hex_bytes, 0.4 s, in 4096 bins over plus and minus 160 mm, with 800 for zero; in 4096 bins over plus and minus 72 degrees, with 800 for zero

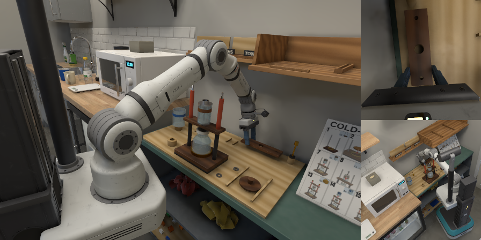R 374 470 856, 18 97 -19, -72 0 -69, 55. Base. Camera 520, 1 40 92, 100 -4 0

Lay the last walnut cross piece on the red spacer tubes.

7ACACC48F8008008009AA800800800
